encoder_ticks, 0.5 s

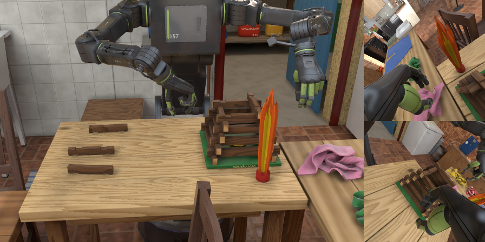R joints 80 25 -77 73 113 -80 -68, 495 -44 182, 0 1 -100, -39 92 1, 30, tips 15 25 125, 24 69 125, 6 69 125, -10 40 66, -22 39 59. L joints 81 67 -76 103 65 -68 40, 535 338 222, -1 0 -100, -100 -2 1, 30, tips 15 -24 124, 24 -69 125, 6 -70 125, -10 -40 66, -22 -40 59. Torso joints 443. Base. Camera 1632 -93 733, -89 4 -46, 5 100 -1
2956,2333,1173,2881,3333,1135,1276,30,15,25,125,24,69,125,6,69,125,-10,40,66,-22,39,59,2974,2811,1186,3225,2790,1276,2506,30,15,-24,124,24,-69,125,6,-70,125,-10,-40,66,-22,-40,59,443,0,0,2048

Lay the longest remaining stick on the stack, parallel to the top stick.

2920,2411,1162,2793,3350,960,923,30,15,25,125,24,69,125,6,69,125,-10,40,66,-21,39,59,2974,2811,1186,3225,2791,1276,2505,30,15,-25,124,24,-69,125,6,-70,125,-10,-40,65,-21,-40,59,443,0,0,2048
